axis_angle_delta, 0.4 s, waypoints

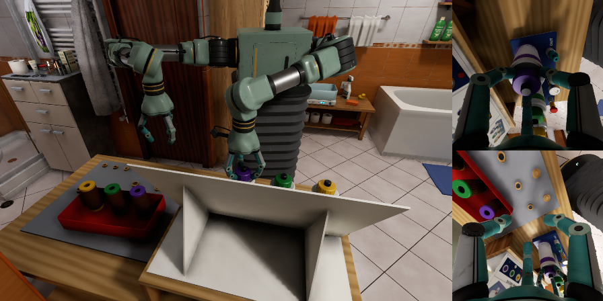R 382 -400 249, 0 0 -100, -26 97 0, 62, tips 0 -39 147, 34 19 147, -33 19 147. L 499 -146 188, 0 0 -100, -100 -8 0, 47, tips 0 31 145, 25 -16 145, -29 -18 146. Base. Camera 1042 -191 626, -83 0 -55, 1 100 -2

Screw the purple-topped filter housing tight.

right position: 0.1 0.0 -0.1; rotation: -0.02 0.82 0.57 0.6; gripper: 6.0; thumb: 0.0 0.0 0.0; index: -0.1 0.0 0.0; middle: 0.0 -0.1 0.0
left position: 0.0 0.0 0.0; rotation: 0.00 0.00 1.00 34.7; gripper: 5.8; thumb: 0.0 0.5 0.1; index: 0.8 -0.3 0.1; middle: -0.3 -0.1 0.0
base: 0.0 0.0 0.0
